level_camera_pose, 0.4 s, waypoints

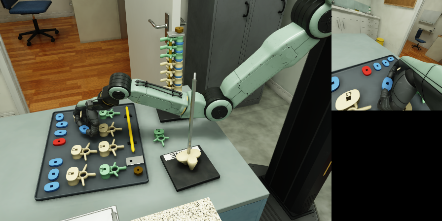R -301 661 746, -24 94 -24, -71 0 71, 22, tips 23 27 129, 22 85 130, 8 53 79, -14 50 71. Base. Camera 686, 0 60 80, 100 0 0
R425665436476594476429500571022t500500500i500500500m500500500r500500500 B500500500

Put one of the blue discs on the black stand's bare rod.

R425662436475594476430500572008t500503499i500496499m500500499r500501498
